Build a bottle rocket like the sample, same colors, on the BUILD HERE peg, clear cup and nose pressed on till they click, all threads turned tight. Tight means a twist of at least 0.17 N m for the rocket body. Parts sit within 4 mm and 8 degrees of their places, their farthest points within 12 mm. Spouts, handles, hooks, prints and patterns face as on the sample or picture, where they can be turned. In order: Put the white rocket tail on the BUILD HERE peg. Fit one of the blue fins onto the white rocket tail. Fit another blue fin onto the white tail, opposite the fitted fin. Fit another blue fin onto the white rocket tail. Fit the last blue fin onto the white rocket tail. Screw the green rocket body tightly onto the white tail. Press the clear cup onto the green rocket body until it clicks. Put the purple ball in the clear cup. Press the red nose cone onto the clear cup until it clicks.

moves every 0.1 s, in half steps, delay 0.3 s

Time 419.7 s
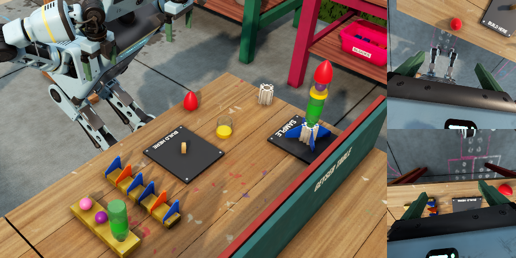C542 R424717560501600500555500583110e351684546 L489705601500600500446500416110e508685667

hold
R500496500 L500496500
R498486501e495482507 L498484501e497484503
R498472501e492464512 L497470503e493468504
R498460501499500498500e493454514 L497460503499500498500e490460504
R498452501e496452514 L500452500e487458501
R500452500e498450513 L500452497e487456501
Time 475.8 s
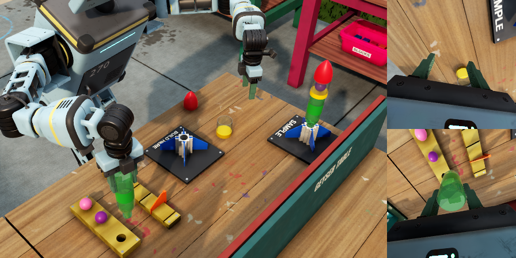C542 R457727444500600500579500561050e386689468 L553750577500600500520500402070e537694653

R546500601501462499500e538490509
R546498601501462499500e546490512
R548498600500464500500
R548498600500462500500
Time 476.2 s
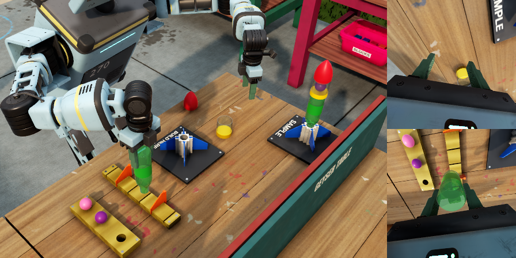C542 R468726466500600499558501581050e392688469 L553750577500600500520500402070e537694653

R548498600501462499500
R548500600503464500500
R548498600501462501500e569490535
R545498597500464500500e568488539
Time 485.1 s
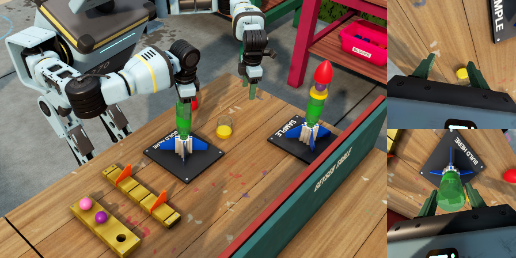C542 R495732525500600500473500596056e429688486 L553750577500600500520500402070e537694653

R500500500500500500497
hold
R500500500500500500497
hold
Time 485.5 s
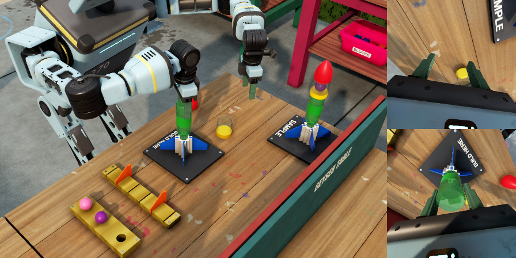C542 R495732525500600500468500595052e429688486 L553750577500600500520500402070e537694653

hold
R500500500500500500496
R500500500500500500508
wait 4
R500500500500526500500
R500500500500554500500
R500500500500582500500
R500500500500602500500
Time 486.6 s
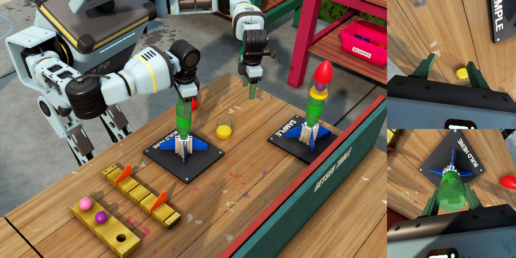C542 R495732525500600500475500597050e429688486 L553750577500600500520500402070e537694653

R500500500500612500500
R500500500499614501500e499486501
R499500501499616501500
R497500500501616501500e497482503
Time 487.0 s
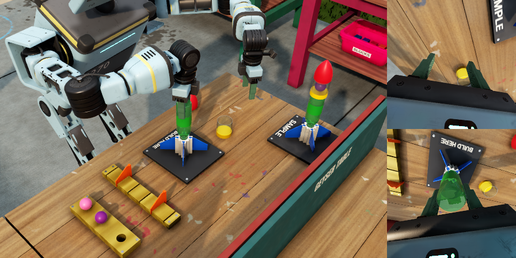C542 R495732525501600500536500593050e428687486 L553750577500600500520500402070e537694653

R497502500501614501500
R499500501501616501500
R499500501500616503500
R497500503500614503500e501480507
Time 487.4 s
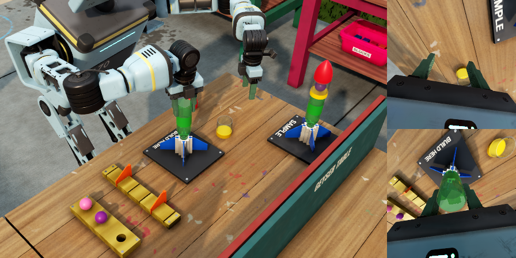C542 R495732524501600500595499532050e428684486 L553751577500600500520500402070e537694653

R497500503501614501500
R497500503501616501500
R499500501503616503500
R500502503503616503500
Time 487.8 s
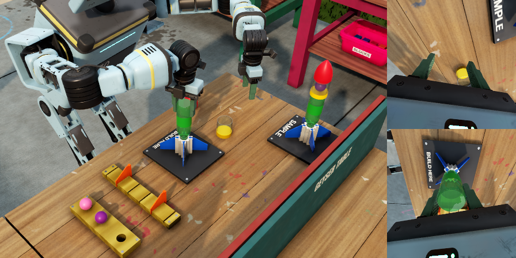C542 R495732524501600499579499438050e427680487 L553751577500600500520500402070e537694653

R498502504501616501500e498480507
R498502504501616501500
R500502503503616500500
R500502500503618500508
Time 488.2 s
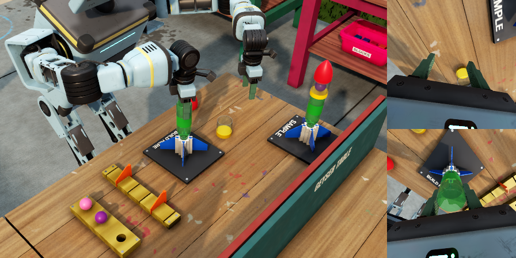C542 R495732524501600499503499400050e427676488 L553750577500600500520500402070e537694653

R497502503501600501500e498482507
R500502503501574501500
R501500501500544500500
R500500500
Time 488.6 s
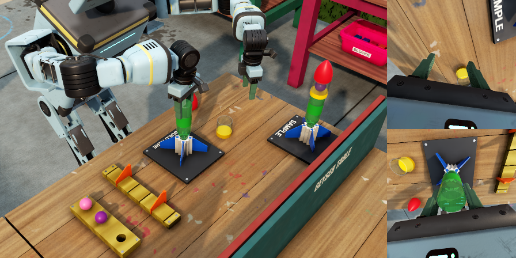C542 R495732525500600500438500421051e426674489 L553750577500600500520500402070e537694653

hold
hold
hold
hold
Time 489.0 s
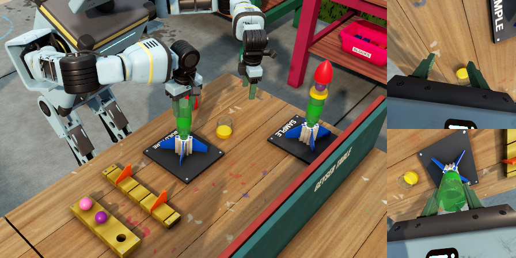C542 R495732525500600500421500438050e426671490 L553750577500600500520500402070e537694653

R500500500500490500490
R500500500500476500500
R500500500500482500500
R500500500500494500515
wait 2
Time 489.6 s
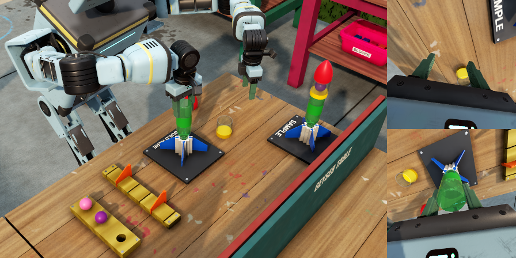C542 R495732525500600500427500432049e426672489 L553750577500600500520500402070e537694653

hold
R500498500
R500484500
R500464500
R500438500
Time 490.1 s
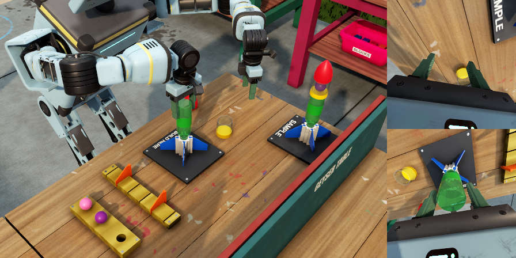C542 R495732525500600500429500430064e426672489 L553750577500600500520500402070e537694653

R496420493
R476434471
R457464444500502500485e448484472
R445506428e435500459
